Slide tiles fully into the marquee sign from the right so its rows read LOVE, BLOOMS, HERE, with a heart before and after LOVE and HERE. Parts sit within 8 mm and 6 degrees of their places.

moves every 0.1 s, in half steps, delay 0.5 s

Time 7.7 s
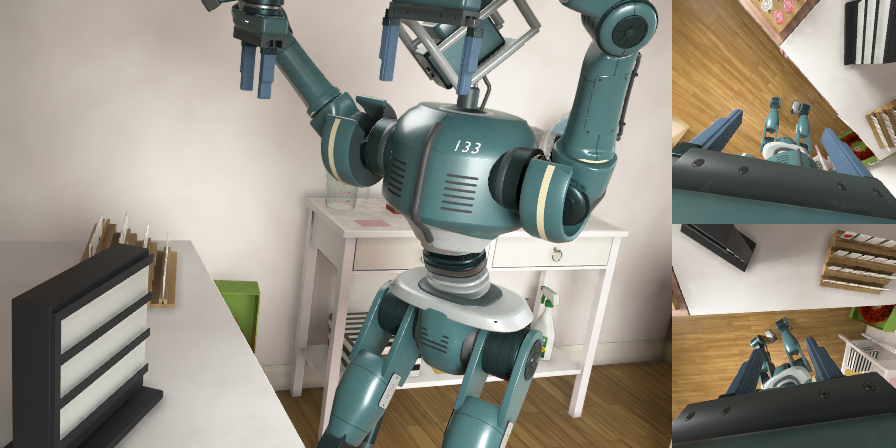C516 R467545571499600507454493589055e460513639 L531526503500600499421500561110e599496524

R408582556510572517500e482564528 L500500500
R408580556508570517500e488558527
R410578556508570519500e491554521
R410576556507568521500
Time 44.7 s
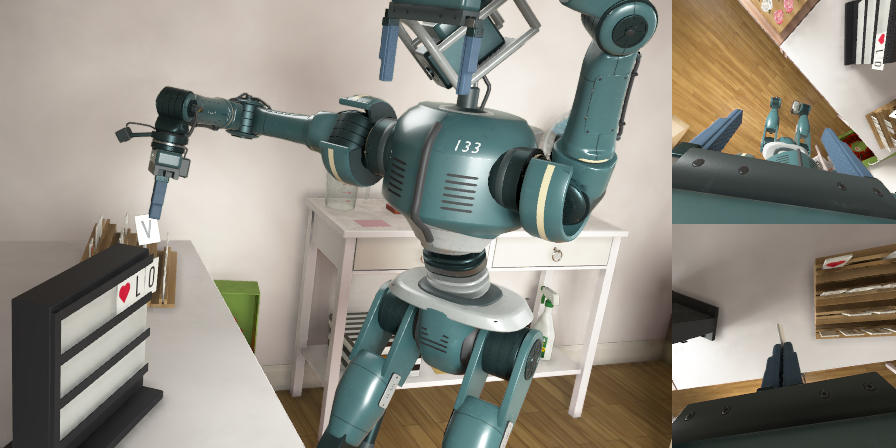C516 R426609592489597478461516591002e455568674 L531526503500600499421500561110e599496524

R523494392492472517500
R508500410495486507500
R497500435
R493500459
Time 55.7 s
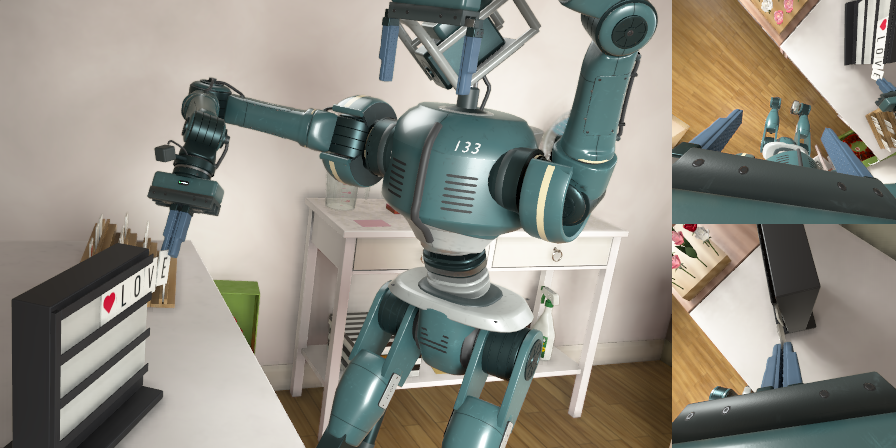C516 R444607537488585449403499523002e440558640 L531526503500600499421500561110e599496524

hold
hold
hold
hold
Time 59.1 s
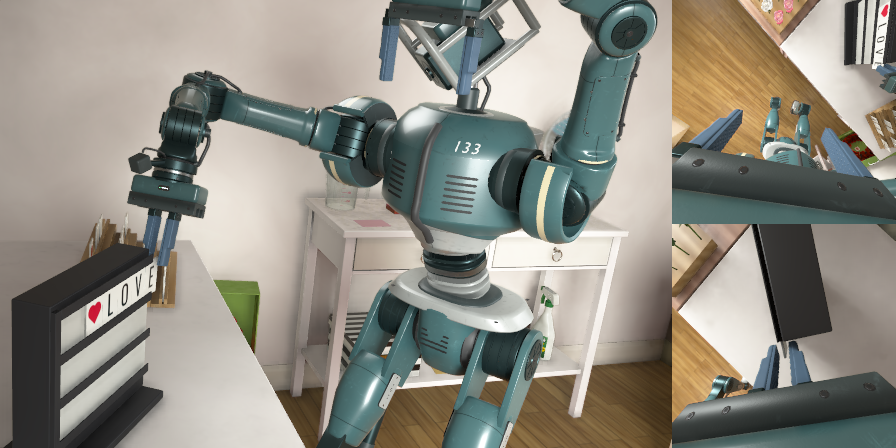C516 R441607526491594467403499523015e440553620 L531526503500600499421500561110e599496524

R467508566492580469500
R467510552491590464500
R472508543491590462500
R475506539491590460500e509510538
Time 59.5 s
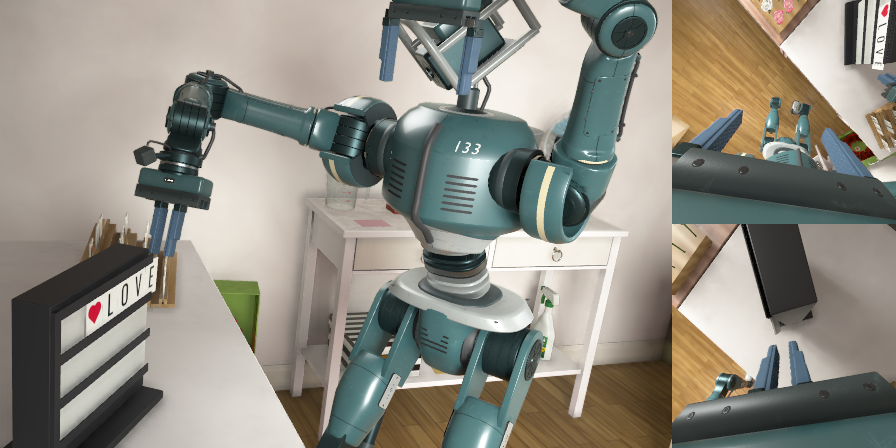C516 R441606537492594467405502530015e439553628 L531526503500600499421500561110e599496524

R473506537493590461500e511504540
R473506537493590461500
R475508537493592461500
R475508537493592461500
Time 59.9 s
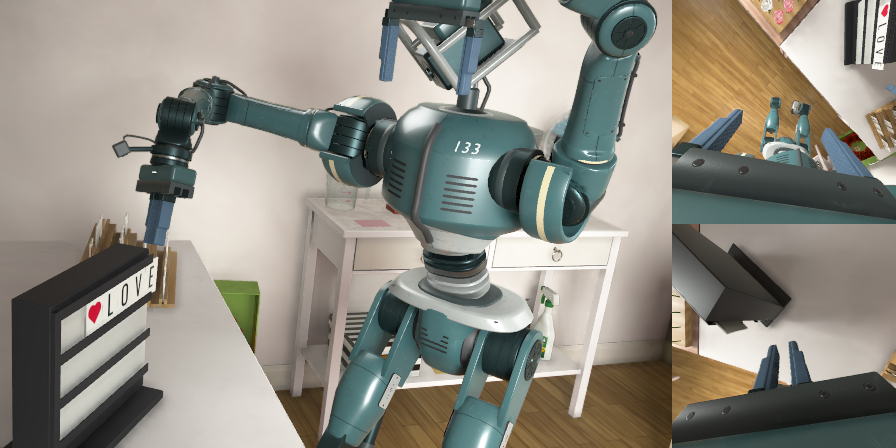C516 R434607550493593465440525576015e441558644 L531526503500600499421500561110e599496524

R475506537495590461500
R475506537495590459500
R475506537495590459500
R475506537496590457500
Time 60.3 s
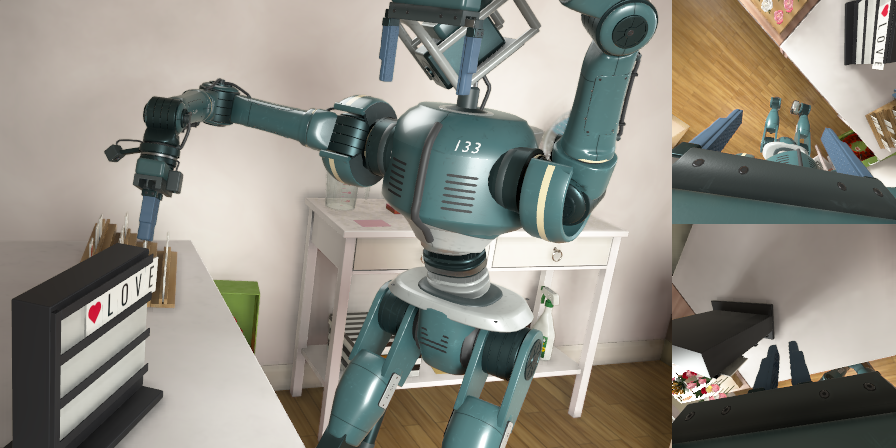C516 R429608558496593463508537592015e443559652 L531526503500600499421500561110e599496524

R475506537496588457500
R475506537498588457500
R475506537498590457500
R475506537498588457500
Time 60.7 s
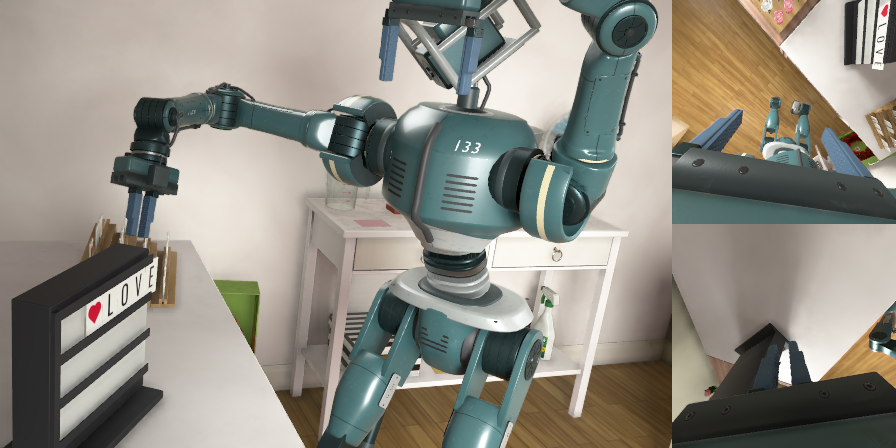C516 R424610566498592461572528563015e446562659 L531526503500600499421500561110e599496524

R475506537498588457500
R475506537500588456500
R475506537500588454500
R475506537500588454500
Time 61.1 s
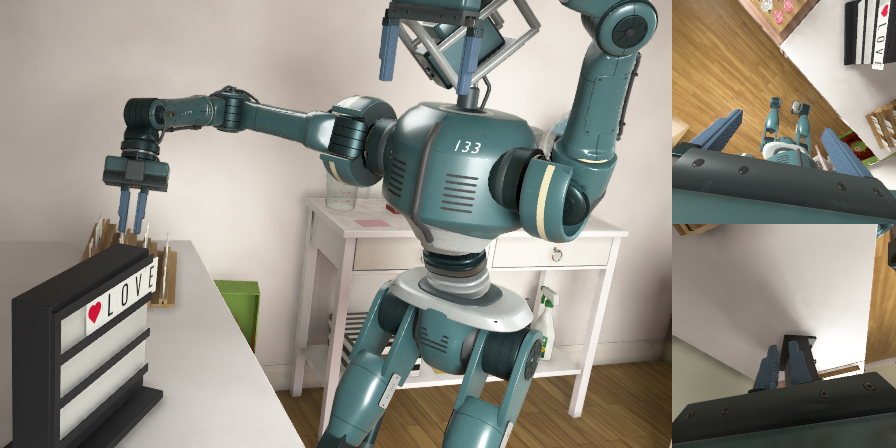C516 R418611574501591459600501504015e448564664 L531526503500600499421500561110e599496524

R475506537500588454500
R475506537502588454500
R475506537502588454500
R475506537502586454500
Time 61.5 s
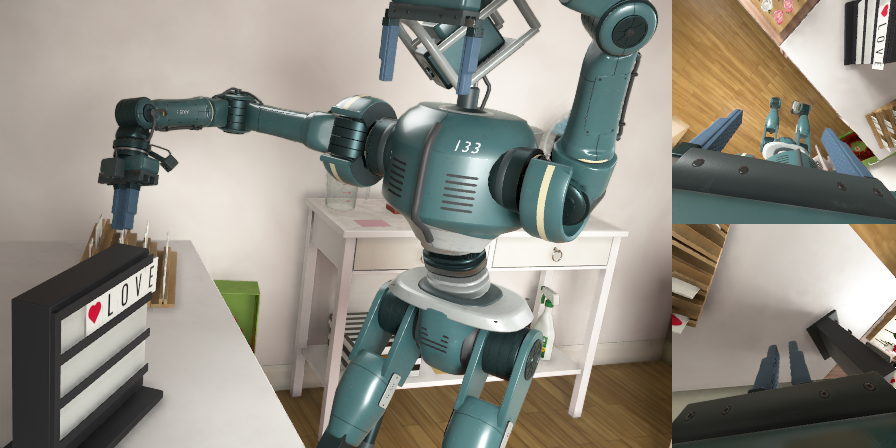C516 R413612582503590457577471444015e451566669 L531526503500600499421500561110e599496524

R475506537502586452500
R475508537502586452500
R475506537505586450500e503508504
R472508543505586450500 Le500500500
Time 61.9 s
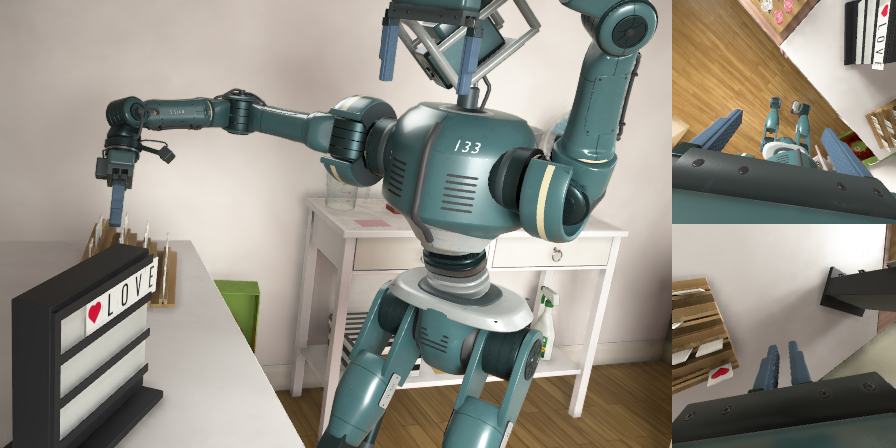C516 R407613590505589455515455412015e453566672 L531526503500600499421500561110e599496524

R468510546505584450500e502506500 Le502496502
R465514554504574456500
R460516557503564462500
R465520552503542474500
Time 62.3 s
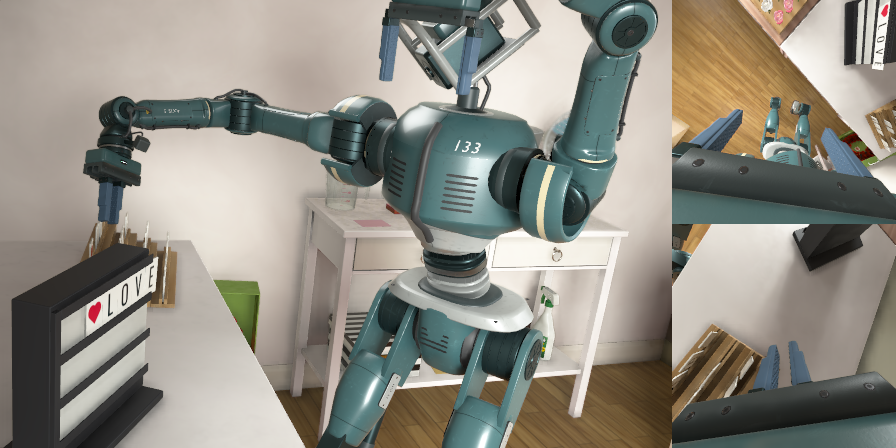C516 R402615597507588453445464425015e454567673 L531526503500600499421500561110e599496524

R475520537504518488500
R485516520
R493510509
R497506504
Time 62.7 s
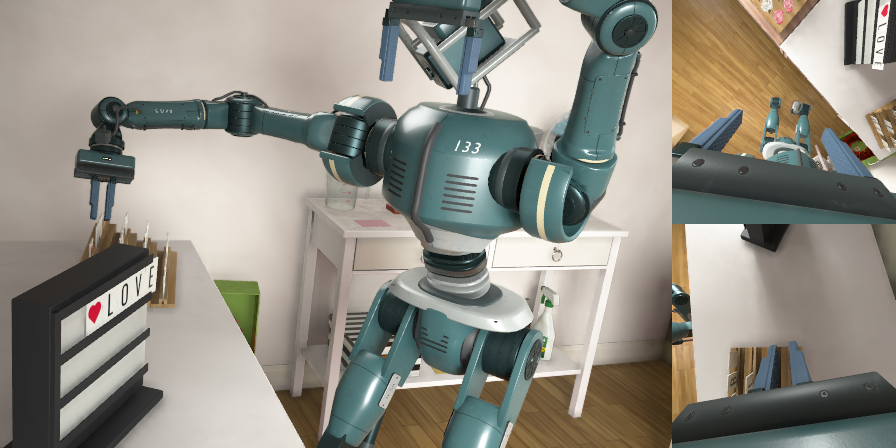C516 R395617608509587451405492469015e455568674 L531526503500600499421500561110e599496524

hold
hold
hold
hold
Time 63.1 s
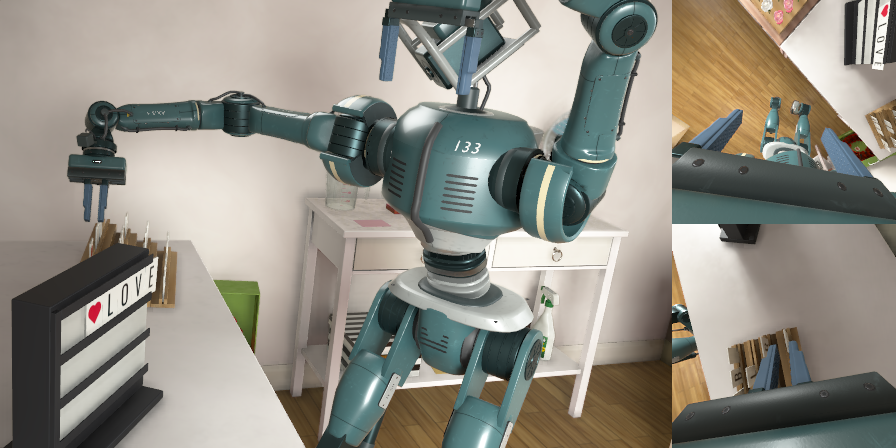C516 R390621615510587451402500481015e454567672 L531526503500600499421500561110e599496524

R498516500
R498532500500498502500
R498544500
R498546500500498500500
R498542500
R500532500
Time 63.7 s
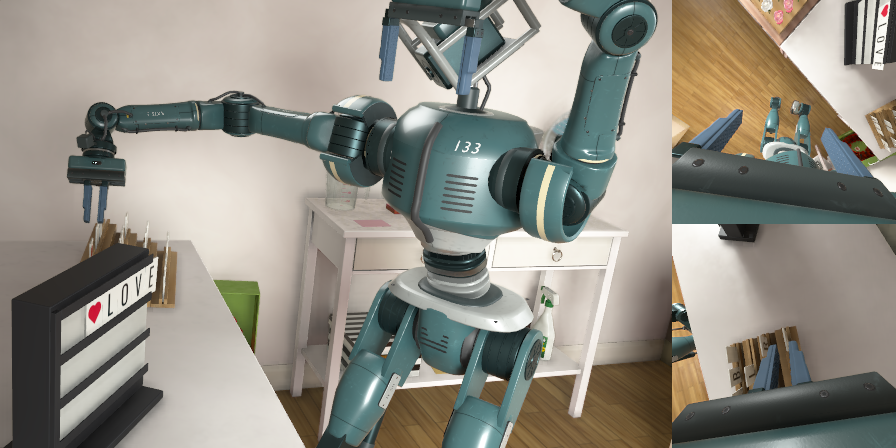C516 R390621615509587451402500481015e453567672 L531526503500600499421500561110e599496524

R502518500
R500506500
hold
hold
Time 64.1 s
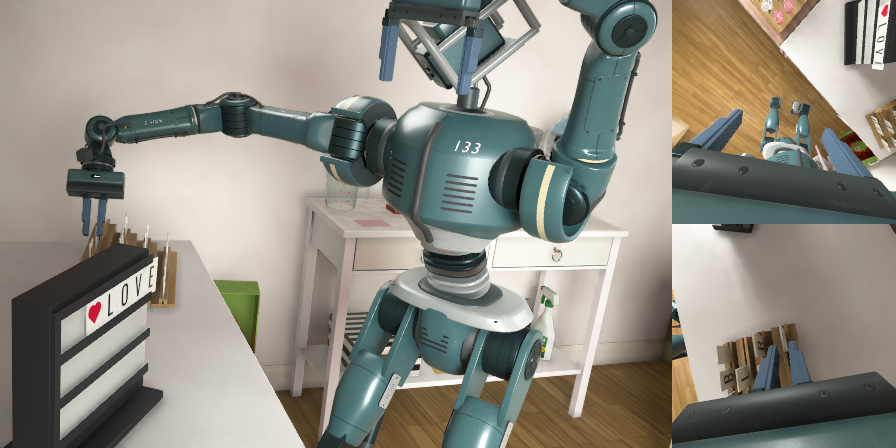C516 R390629615510587451402500480015e452567671 L531526503500600499421500561110e599496524

R500500500500500500485
hold
hold
hold
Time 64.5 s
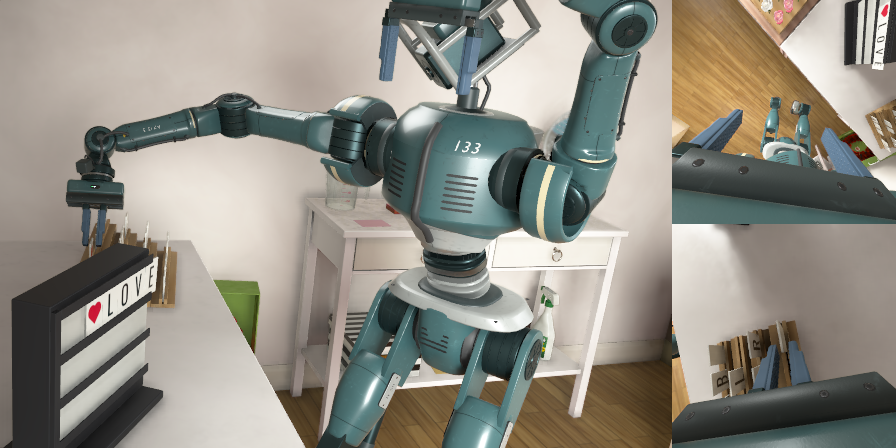C516 R389634615510587451402500480015e452568670 L531526503500600499421500561110e599496524

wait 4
R500492502
R500478502
R507460493500498502500
R517446478499492506500
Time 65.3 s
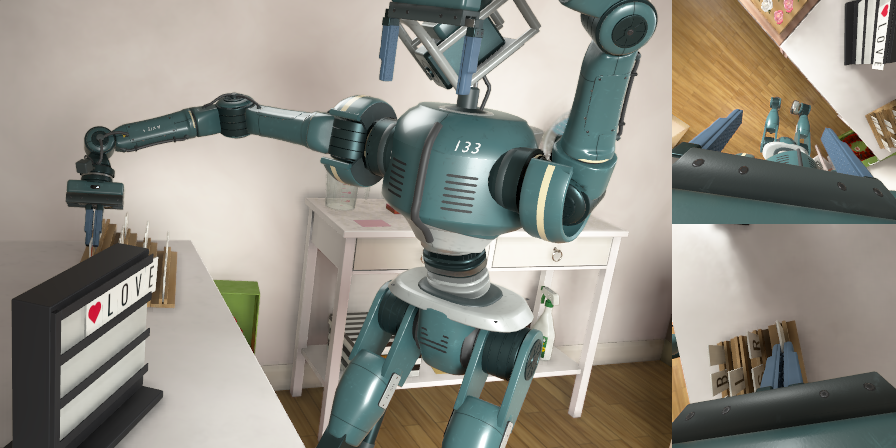C516 R390634615510587451402500480003e452568670 L531526503500600499421500561110e599496524

R531448464496474516500
R543460449492446533500
R545476448490426547500
R541486453489420551500
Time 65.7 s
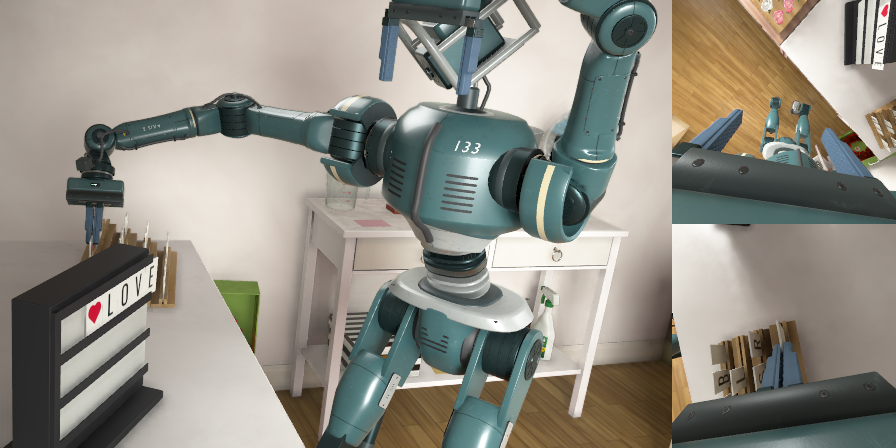C516 R389632615510587451402500480002e452567670 L531526503500600499421500561110e599496524

R534492460491418553500
R529494466491418553500
R529494468491418555500e509510505
R529492468493418556500
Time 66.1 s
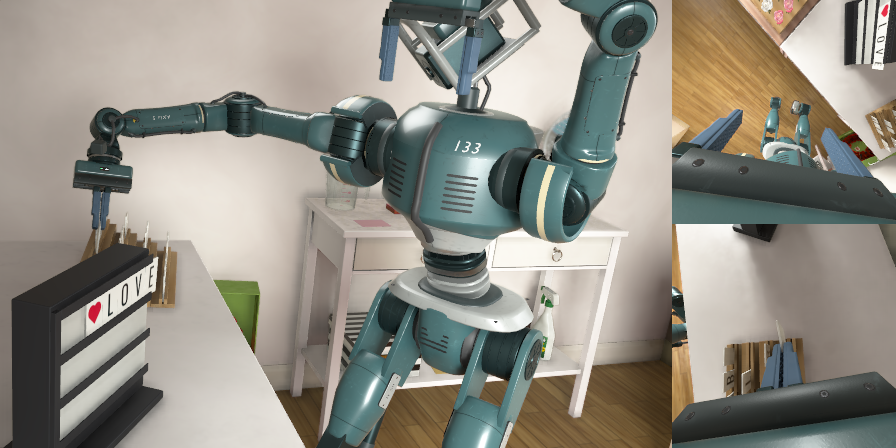C516 R395622608508586450409486461002e455568674 L531526503500600499421500561110e599496524

R527492465493418556500
R527494467495418556500
R529494466495420556500
R529492468496420558500
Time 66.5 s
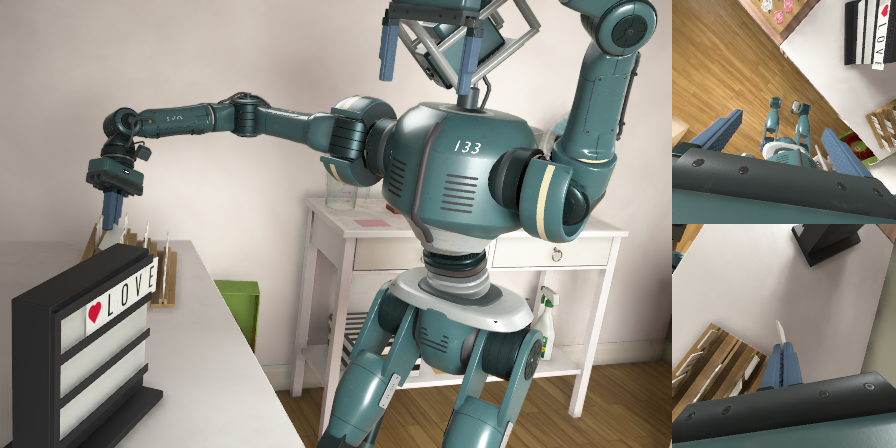C516 R403619599505585448458455421002e457568677 L531526503500600499421500561110e599496524

R527492467496420558500
R527494467496418558500
R529494466498420558500
R529492466498422558500e499504496
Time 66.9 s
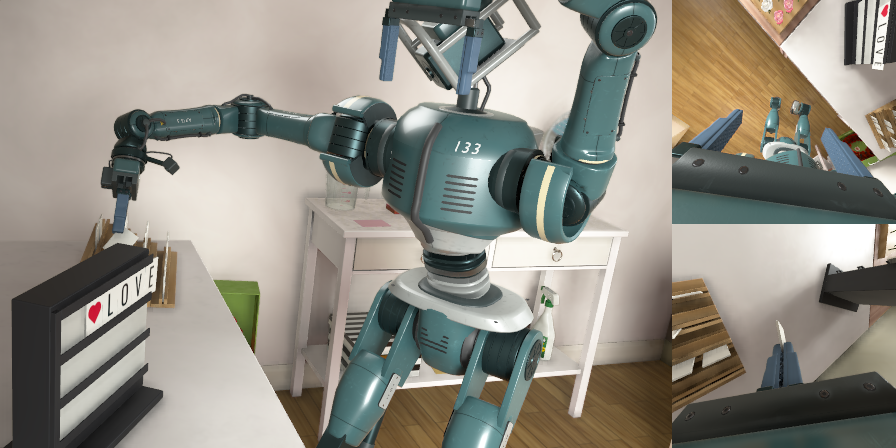C516 R409618592502584446529448420002e458569678 L531526503500600499421500561110e599496524

R529492468498420558500e499506494
R527492467500420561500
R527492465502422561500
R529494466502422561500
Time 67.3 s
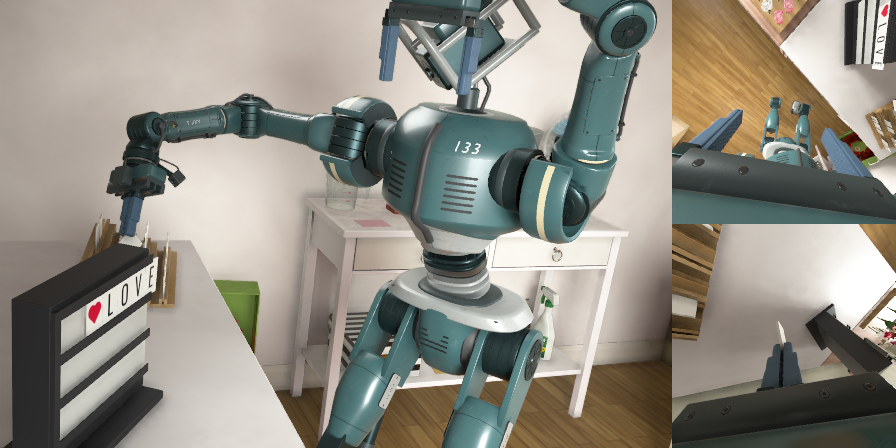C516 R415616585499583444586471457002e458569678 L531526503500600499421500561110e599496524

R529494468502422561500
R529494468502422563500
R527492467504424563500
R527492465506424563500
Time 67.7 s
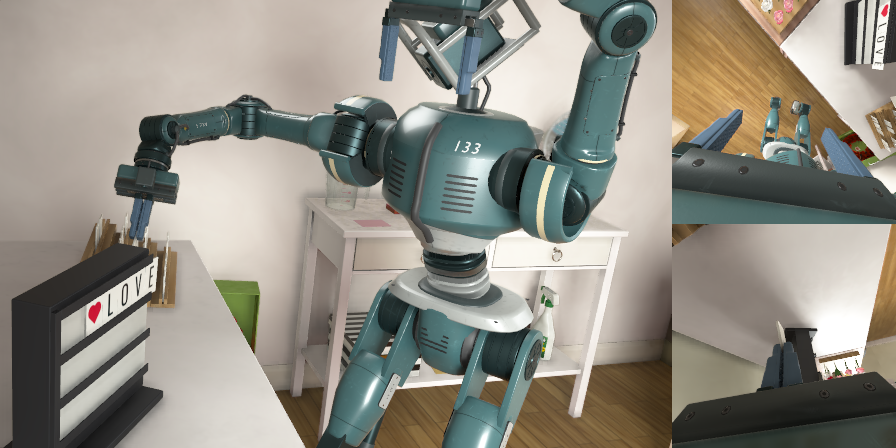C516 R421615578496581442598514513002e457569677 L531526503500600499421500561110e599496524

R529492466506424563500
R529494466506424563500
R527494467508426564500
R527492467507426566500
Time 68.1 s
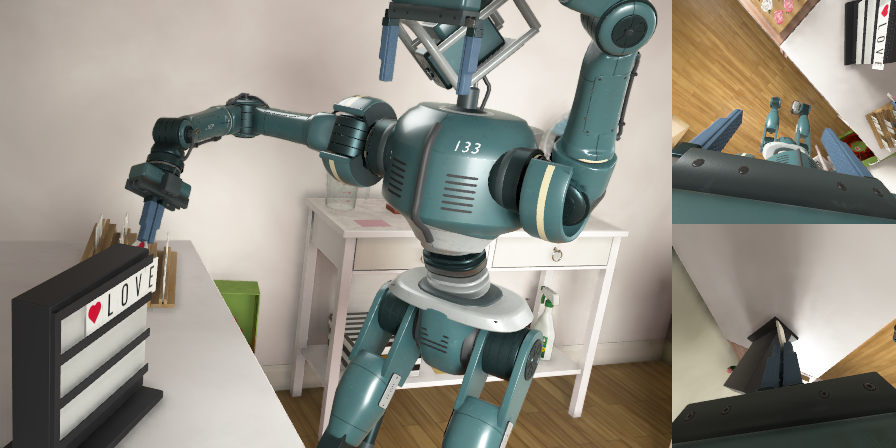C516 R427613571493580440561551561002e456568675 L531526503500600499421500561110e599496524

R527492463507424566500
R527494461509426566500
R528492453510428564500e475482458 Le502500500
R530490441510432564500e471474444
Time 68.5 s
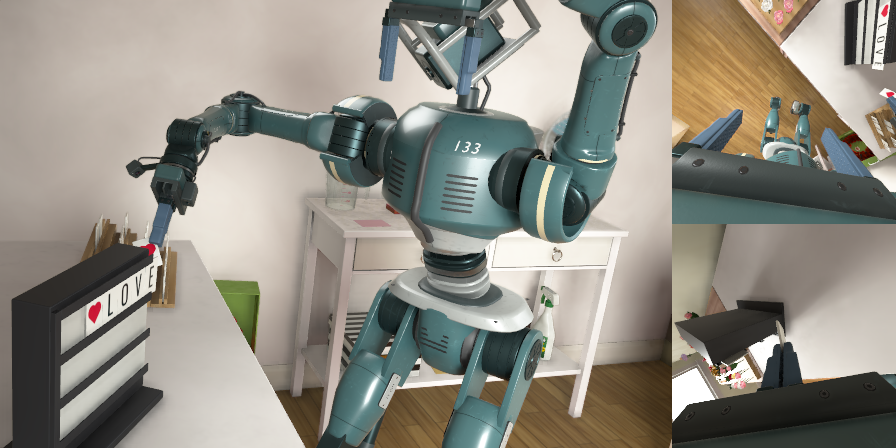C516 R433612563490578438492561579002e453567671 L531526503500600499421500561110e599496524

R523490432509444554500
R515496431506464533500
R502496442502484514500
R496498457
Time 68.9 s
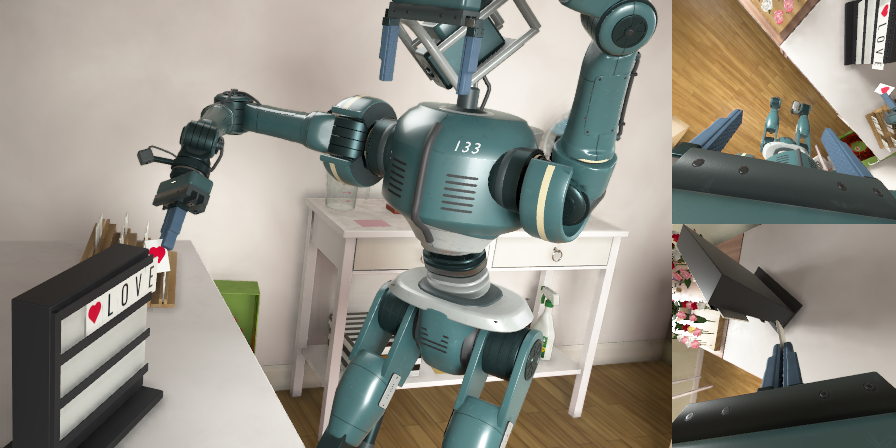C516 R439611556487576437428537559002e449565666 L531526503500600499421500561110e599496524

R494498473500500502500
R494500483
R497500492
hold
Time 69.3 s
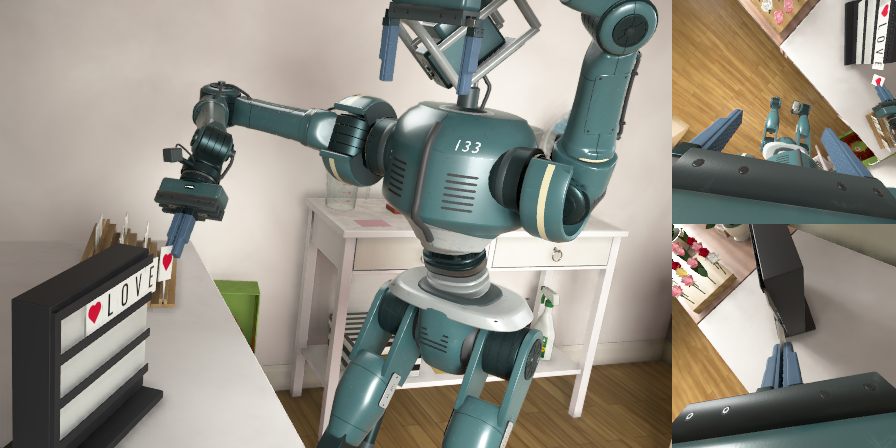C516 R444609542485575435403502525002e443560652 L531526503500600499421500561110e599495524

R500500500
hold
hold
hold
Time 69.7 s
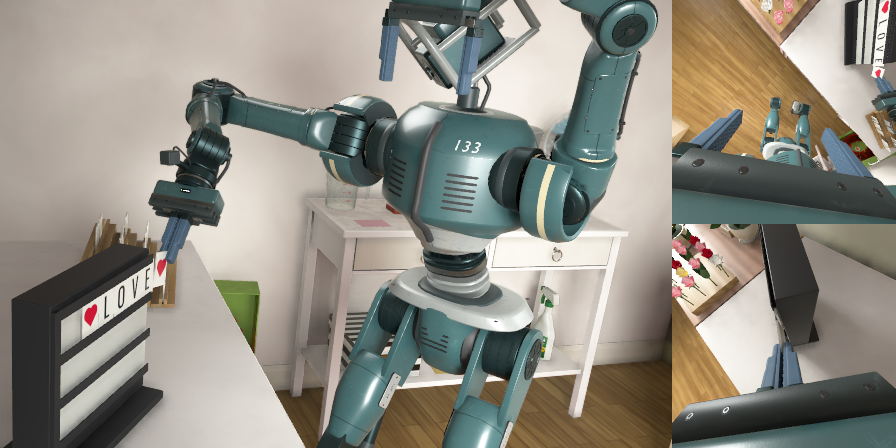C516 R443609536484575435403499523002e441559645 L531526503500600499421500561110e599495524

R499500494
R498498488
R498498488498500500500
R497500494
R494504497
R496506497502500500500
R497506496506500499500
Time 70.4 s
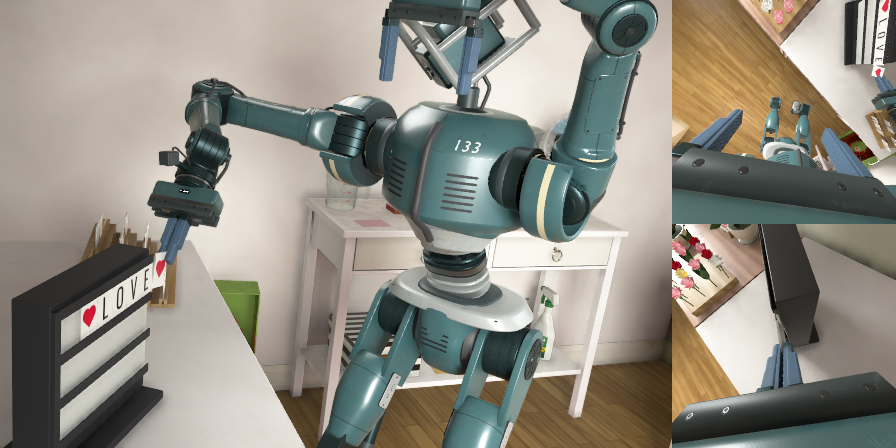C516 R443609535484575435403499523002e441558644 L531526503500600499421500561110e599495524

R497504492512500498500
R498498488519502496500
R496492483523502495500
R495492479521500495500e499472447
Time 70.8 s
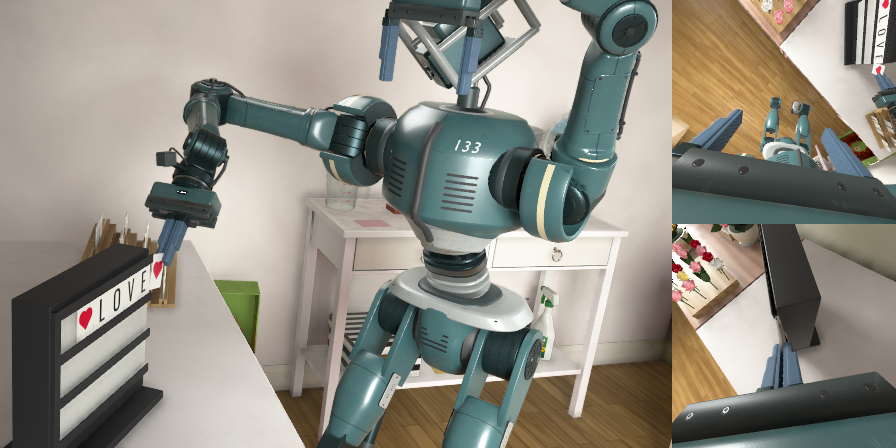C516 R442609533485574435403500523002e440558643 L531526503500600499421500561110e599495524

R497494477517500496500
R499496480
R500496486
R499500492
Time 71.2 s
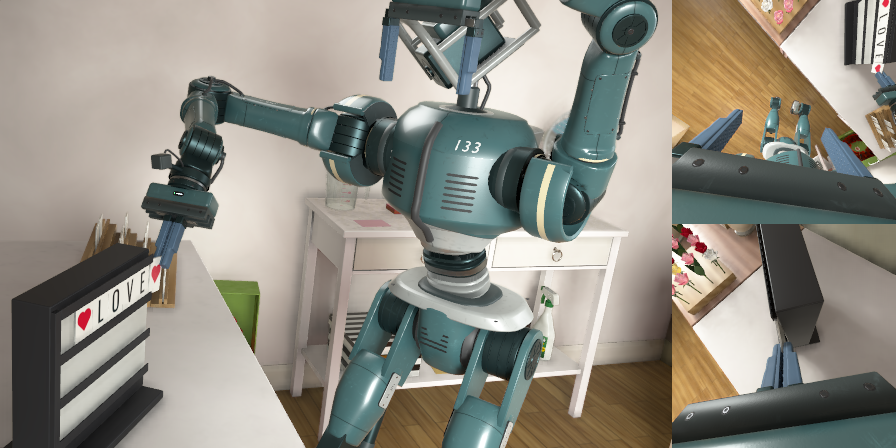C516 R442609531486580441403500523002e440556638 L531526503500600499421500561110e599495524

hold
hold
hold
R502500500500498500513
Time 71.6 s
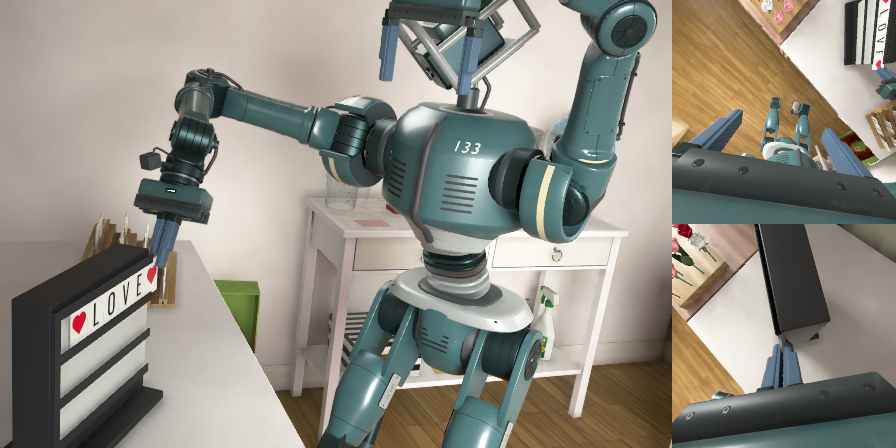C516 R441608527488587451403499523002e440552628 L531526503500600499421500561110e599496524

hold
hold
hold
R500500502
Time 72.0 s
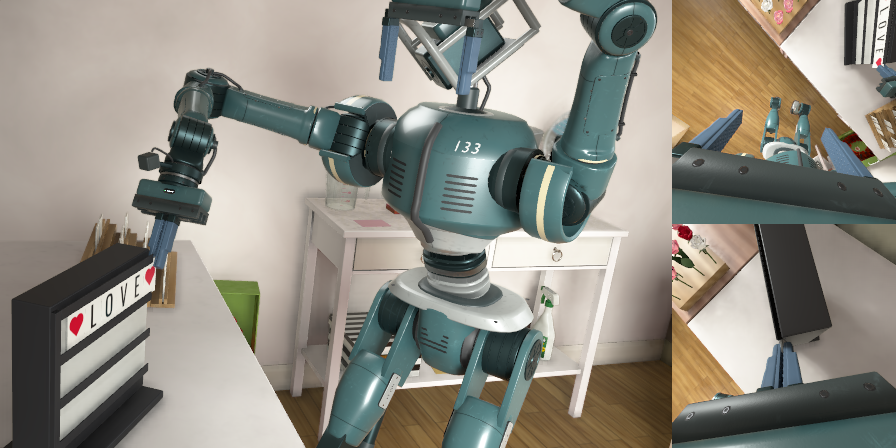C516 R441608526488586451403499523002e440552627 L531526503500600499421500561110e599496524

R501504510
R503510521
R511516524
R518518519
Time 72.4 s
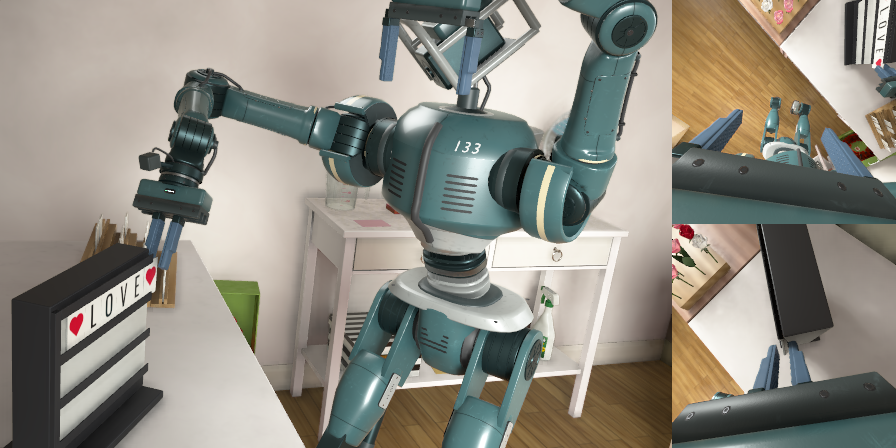C516 R441608526488586451403499522015e440552627 L531526503500600499421500561110e599496524

R522516505502500500500
R519512492
R510506485
R502502482500500498500
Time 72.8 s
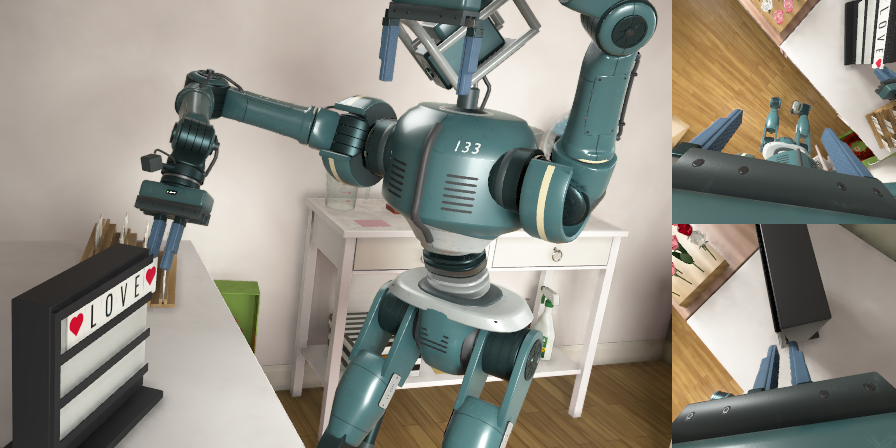C516 R442609529488586451403499523015e440553629 L531526503500600499421500561110e599496524

R496500481
R496500481
R496500481
R496500483
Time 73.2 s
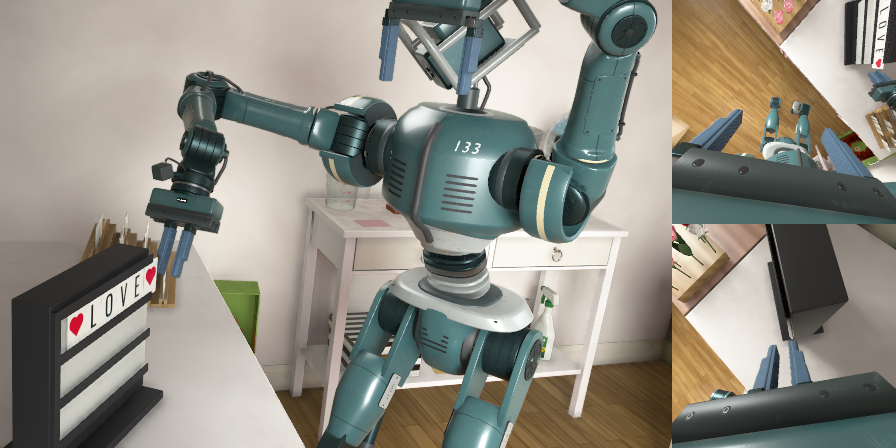C516 R446612529488587452403499523015e439554630 L531526503500600499421500561110e599496524

hold
R498500498
hold
hold
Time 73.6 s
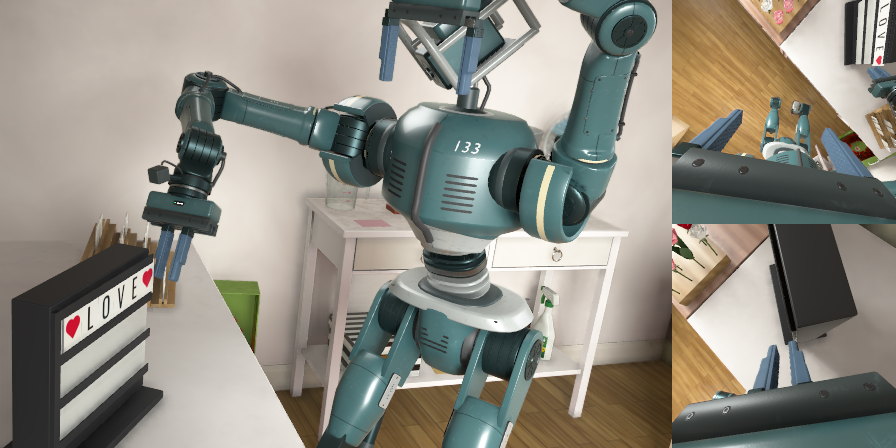C516 R445613525489587452403500523015e439553626 L531526503500600499421500561110e599496524

R506496519
R508494543
R506496575503508496500
R499502599506522489500e507508584
R490514608509546477500e511512582
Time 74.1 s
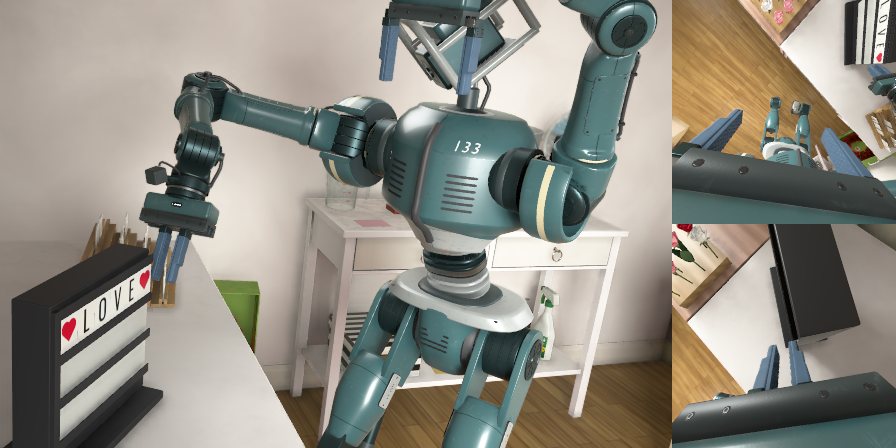C516 R445612524489587452403500523015e439553624 L531526503500600499421500561110e599496524

R479522608515570466500e513516570
R476528606519584464500e513518556
R477524600519590466500e514512548
R479524596520592470500
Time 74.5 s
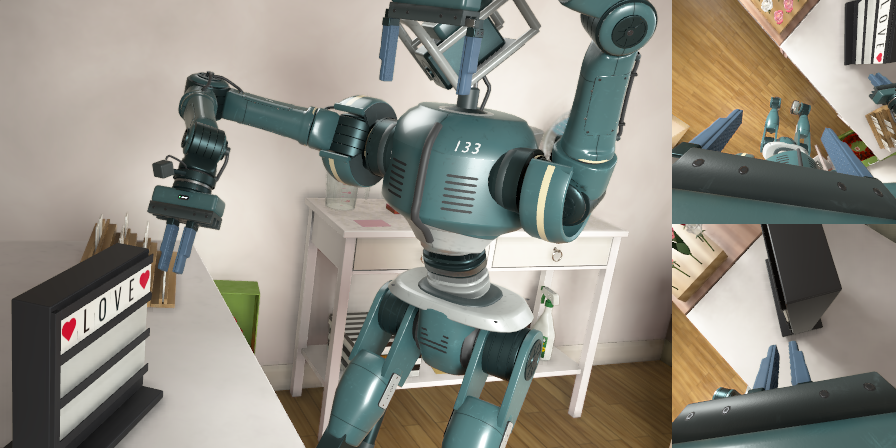C516 R446612535488588453404502527015e439554632 L531526503500600499421500561110e599496524

R479522594519594476500
R477522594520594483500
R477522594520596487500
R477522596521596493500
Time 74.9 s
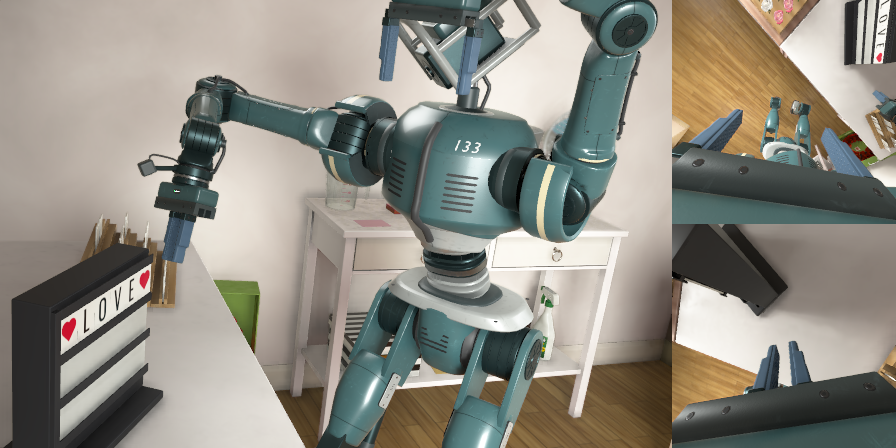C516 R442616557489594469431515571015e442557648 L531526503500600499421500561110e599495524

R477520594521594497500
R477520594522596503500
R477520594521596507500
R479522594522594513500
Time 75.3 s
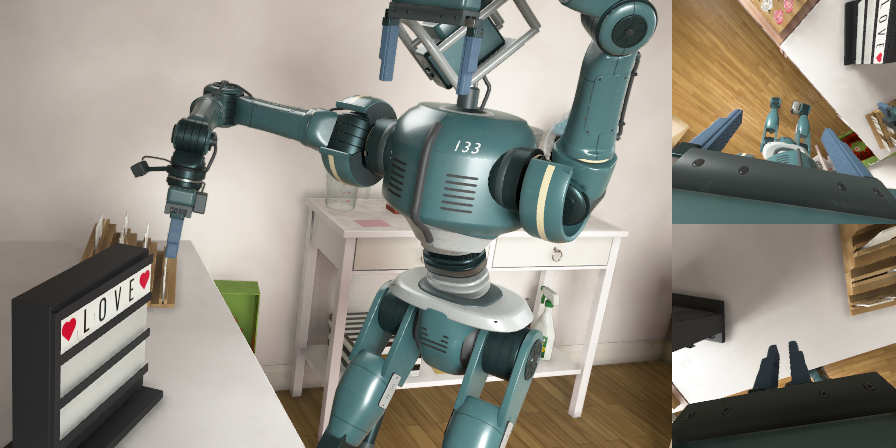C516 R437621577490599490495510599015e445560657 L531526503500600499421500561110e599496524

R479522596522590517500
R477526598518576519500
R477528596514558516500
R482528574509534509500e530518534
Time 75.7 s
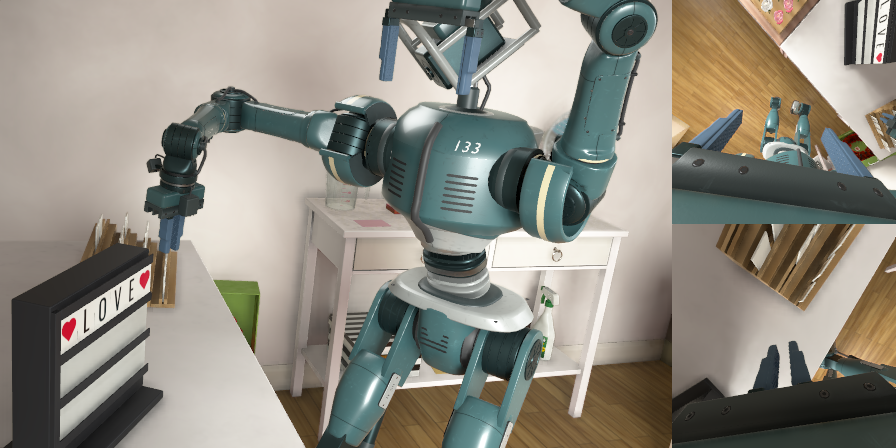C516 R432625597491599512561496579015e448564664 L531526503500600499421500561110e599496524

R487524549505514505500e521518521
R493516525
R497510510
R499506504
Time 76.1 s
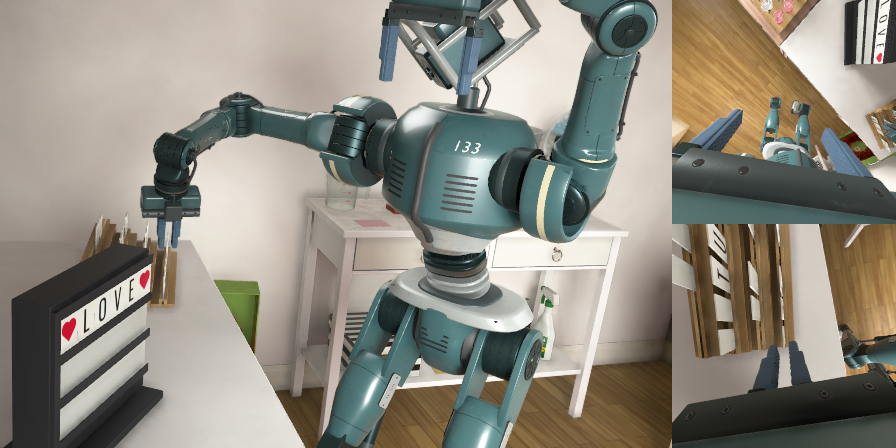C516 R427630618493595530595498530015e453567671 L531526503500600499421500561110e599496524

R500502500500500500500
hold
hold
hold
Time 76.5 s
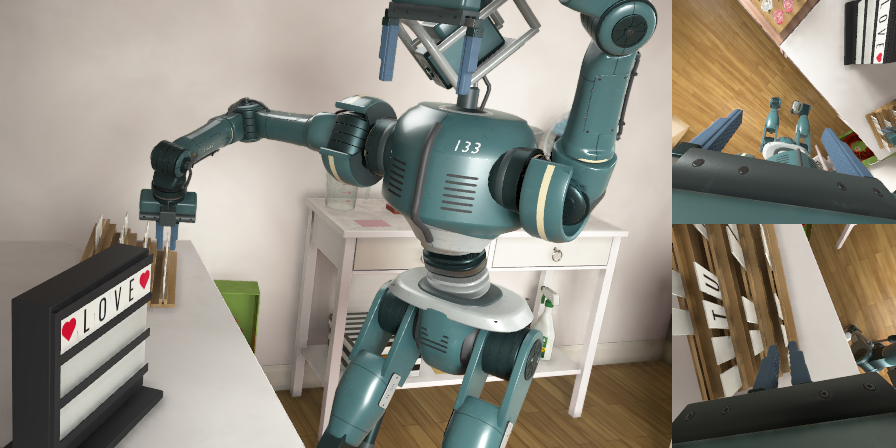C516 R425635627493594534598500519015e458571677 L531526503500600499421500561110e599496524

R500516500
R500532500
R500544502
R500546500
R500540500
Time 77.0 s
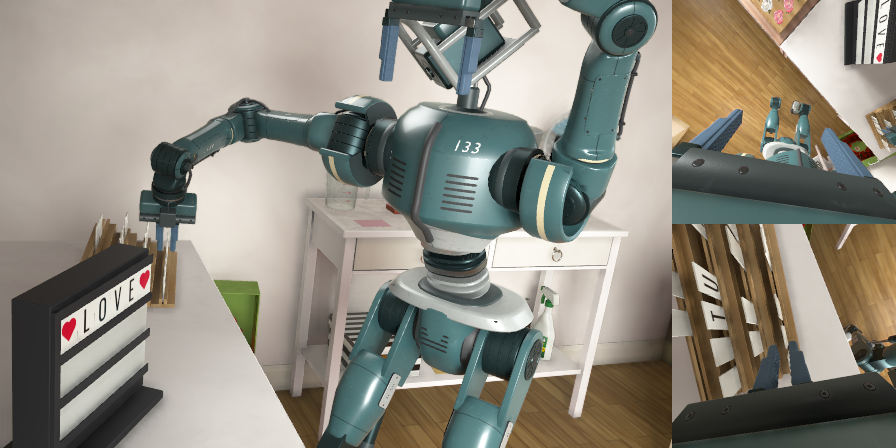C516 R425635627493594534598500519015e458571677 L531526503500600499421500561110e599496524

R500532500
R502518500
R500506500
hold
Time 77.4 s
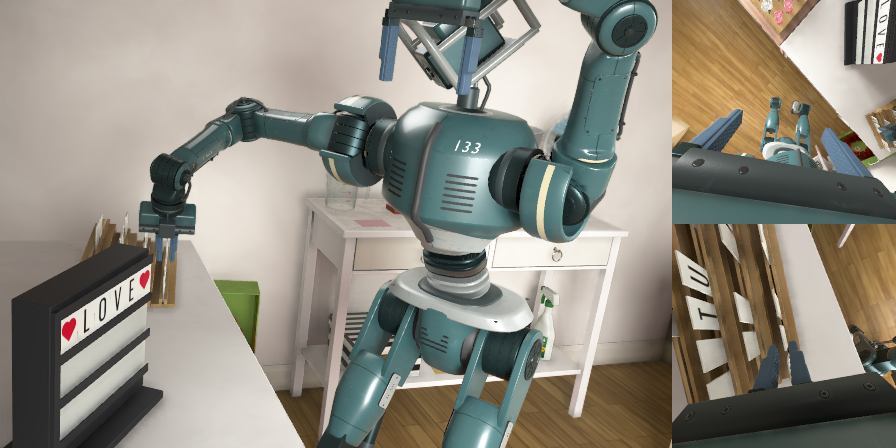C516 R425642628493594534598500519015e457570676 L531526503500600499421500561110e599496524

hold
R500500500500500500485
hold
hold
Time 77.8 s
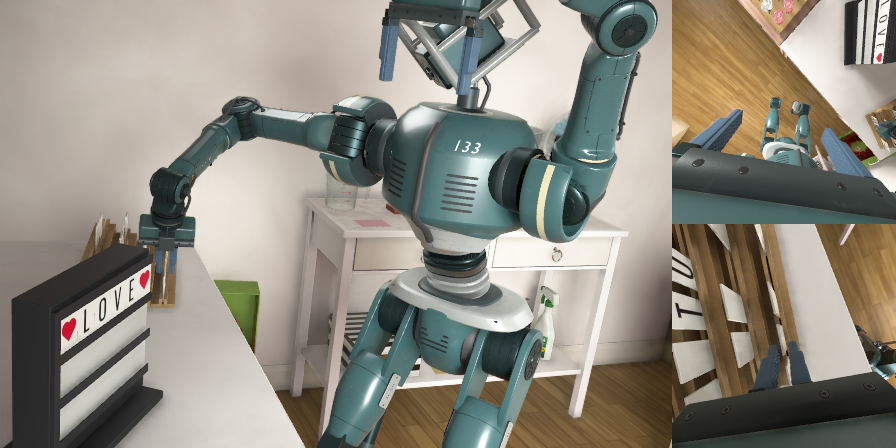C516 R425648628493594534598500519015e455569674 L531526503500600499421500561110e599496524

hold
R500492500
R500476500
R500454500
R500430500498498498500
R504414484495484493500
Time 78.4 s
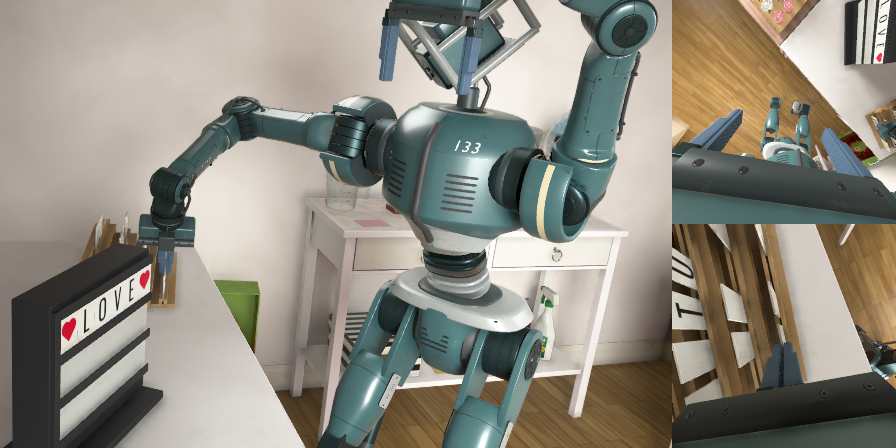C516 R425648628493594534598500519002e455569674 L531526503500600499421500561110e599496524

R511410461489460488500
R519426436484434484500
R523458418480418481500
R525484406480408485500
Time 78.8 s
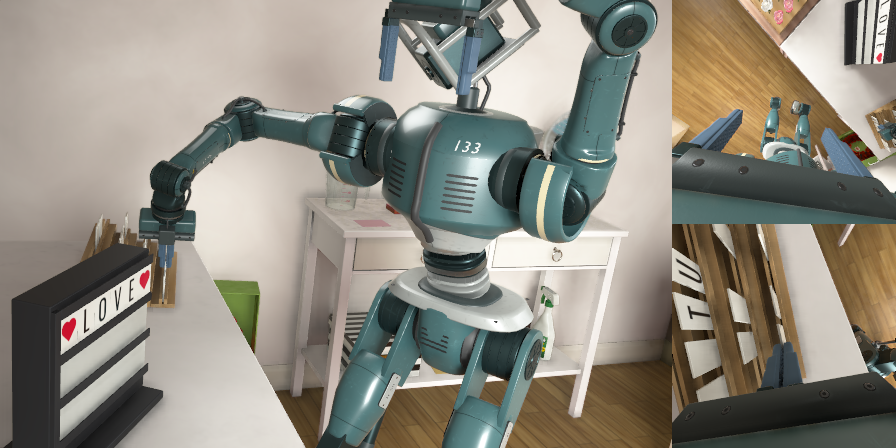C516 R425643628493594533598500519002e456570676 L531526503500600499421500561110e599496524

R523498404477404489500
R525502404476404495500
R525502404478404501500
R525500404479404507500
